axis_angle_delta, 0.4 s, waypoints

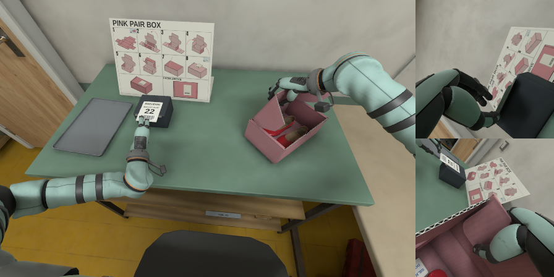R 543 -161 1021, 11 14 -98, 61 77 18, 9, tips 13 33 103, 18 55 105, 3 53 104. L 485 269 931, 83 35 -43, -50 12 -86, 20, tips 13 -23 104, 18 -55 105, 3 -55 105. Base. Head 6 50. Camera 110 8 1408, 58 6 -81, 10 -100 -1

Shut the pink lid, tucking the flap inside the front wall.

right position: -0.3 3.0 -0.5; rotation: 0.11 -0.40 -0.91 7.3; gripper: 0.0; thumb: 0.1 0.5 -0.1; index: 0.0 -0.6 -0.1; middle: 0.0 -0.2 -0.1
left position: -0.1 0.0 -0.1; gripper: 2.0; thumb: 0.0 0.0 0.0; index: 0.0 0.0 0.0; middle: 0.0 -0.1 0.0
base: -0.1 -0.1 0.0
head: -0.2 0.0
